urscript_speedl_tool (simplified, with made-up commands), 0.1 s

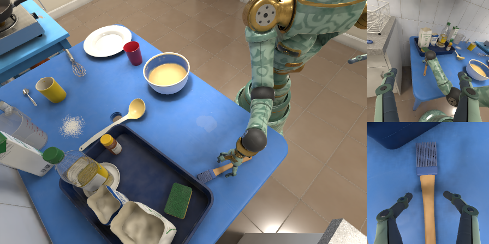R 89 655 194, -43 89 -19, -39 0 92, 44, tips 0 -28 97, 0 27 97. L 391 345 302, -84 38 -39, -48 -16 87, 83, tips 0 50 96, 0 -49 97. Camera 1397, -6 86 50, 100 7 0

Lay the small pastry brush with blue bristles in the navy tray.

right: speedl(in_tool([-0.030, -0.005, 0.039, 0.00, 0.00, 0.00]), a=5)
right: rq_move(119)
right: set_thumb([0.000, 0.000, 0.000])
right: set_index([0.000, 0.000, 0.000])
left: speedl(in_tool([0.000, 0.000, 0.000, 0.00, 0.00, 0.00]), a=5)
left: rq_move(0)
left: set_thumb([0.000, 0.000, 0.000])
left: set_index([0.000, 0.000, 0.000])
